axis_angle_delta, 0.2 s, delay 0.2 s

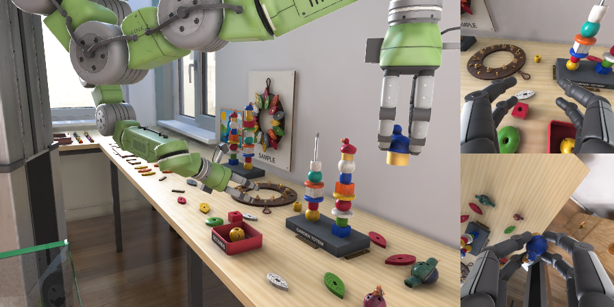R 602 -451 1108, 0 0 -100, -51 -86 0, 17, tips 19 -15 144, 18 18 145, -18 12 144, -18 -17 145. L 464 51 875, 75 42 -50, 49 -87 0, 66, tips 18 41 147, 18 -41 146, -18 -41 147, -18 41 147. Base. Camera 325 -881 1191, 10 97 -22, 99 -11 1

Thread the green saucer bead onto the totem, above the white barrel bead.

right position: 0.0 0.0 0.0; gripper: 0.2; thumb: 0.0 0.6 -0.2; index: 0.1 -1.7 -0.7; middle: 0.1 -0.6 -0.2; ring: 0.1 1.4 -0.6
left position: -6.5 2.6 -4.4; rotation: 0.36 0.10 0.93 0.6; gripper: 6.7; thumb: 0.0 0.0 0.0; index: 0.0 0.0 0.0; middle: 0.0 0.0 0.0
base: 0.0 0.0 0.0
